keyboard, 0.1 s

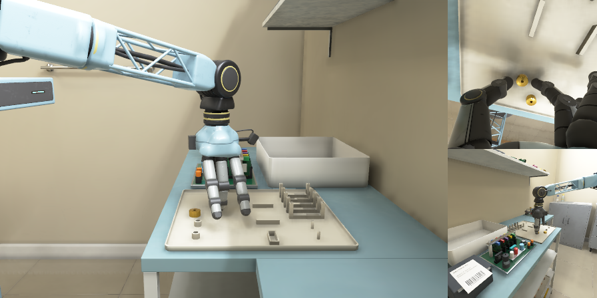R -17 287 837, 0 100 1, 26 1 -96, 36, tips 0 -31 176, 30 125 157, 0 29 178, -30 123 159. Camera 321, 0 20 98, 100 0 0

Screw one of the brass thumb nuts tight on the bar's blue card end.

> x1
